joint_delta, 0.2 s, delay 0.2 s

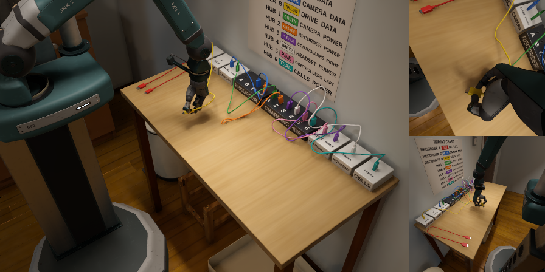R joints -83 54 100 30 -30, 116 428 56, 23 -61 -76, -32 69 -65, 5, tips 17 32 107, 18 60 108, 6 45 62. Torso joints 699. Base. Camera 1002 -56 897, -63 38 -68, 56 83 -5

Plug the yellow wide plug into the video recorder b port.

R514460571378636495t500504498i501495498m500500500 B500500500
